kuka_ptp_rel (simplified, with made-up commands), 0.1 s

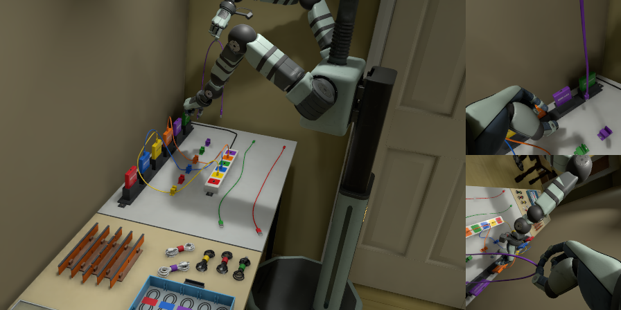R joints 147 22 43 81 12 -56 -93, 539 -64 470, 33 4 -94, -12 99 0, 0, tips 16 34 91, 18 44 92, 5 38 53, -9 36 47. L joints 125 2 26 102 10 17 21, 568 14 180, 5 -45 -89, -99 -13 1, 13, tips 13 -21 104, 13 -58 105, 5 -37 63, -8 -34 56. Torso joints 769. Base. Camera -165 1643 945, 29 -84 -46, -93 -37 10

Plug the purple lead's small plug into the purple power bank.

R: GRIP(0.1)
L: GRIP(13.6)
